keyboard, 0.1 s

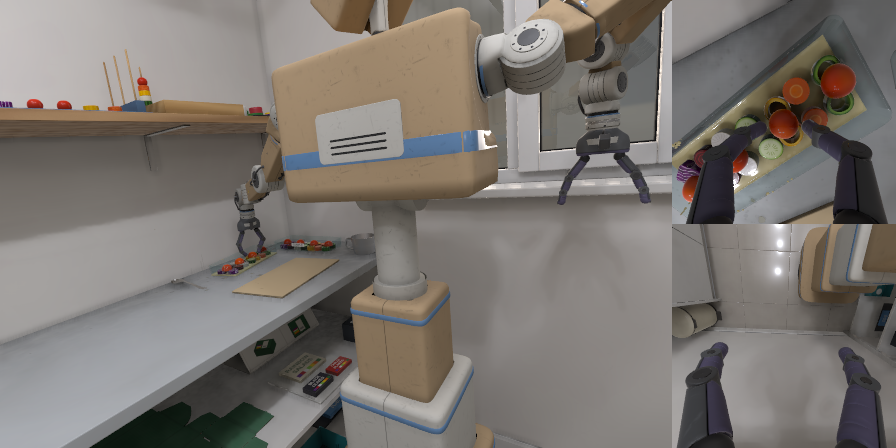R 570 154 780, 0 100 0, -82 0 58, 126, tips 0 -74 146, 0 74 147. L -390 339 1424, -7 99 9, 83 0 55, 41, tips 0 29 146, 0 -28 147. Base. Camera 381, -2 18 98, 99 12 0

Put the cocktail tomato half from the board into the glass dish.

L> d3 r11 s5 i1 q1 j1
